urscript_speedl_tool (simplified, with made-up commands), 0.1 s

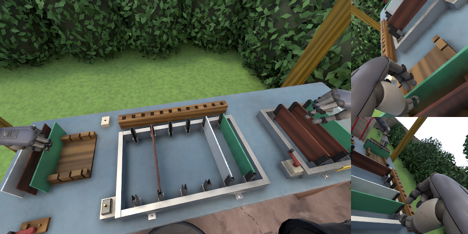R 450 383 321, -49 87 12, -84 -50 21, 10, tips 15 29 125, 15 65 125, 6 43 74, -10 41 66, -21 39 60. L -529 546 301, 7 98 19, -98 10 -17, 18, tips 15 -30 124, 23 -63 126, 6 -63 125, -10 -40 66, -21 -39 59. Base. Camera 660, 0 76 65, 100 0 0

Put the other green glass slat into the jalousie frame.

right: speedl(in_tool([0.000, 0.000, 0.000, 0.00, 0.00, 0.00]), a=5)
right: rq_move(228)
right: set_thumb([0.000, 0.000, 0.000])
right: set_index([0.000, 0.000, 0.000])
right: set_middle([0.000, 0.000, 0.000])
right: set_ring([0.000, 0.000, 0.000])
right: set_little([0.000, 0.000, 0.000])
left: speedl(in_tool([0.010, 0.006, 0.062, 0.02, 0.01, 0.00]), a=5)
left: rq_move(207)
left: set_thumb([0.000, 0.000, 0.000])
left: set_index([0.000, 0.000, 0.000])
left: set_middle([0.000, 0.000, 0.000])
left: set_ring([0.000, 0.000, 0.000])
left: set_little([0.000, 0.000, 0.000])
set_base([0.000, 0.000, 0.00])
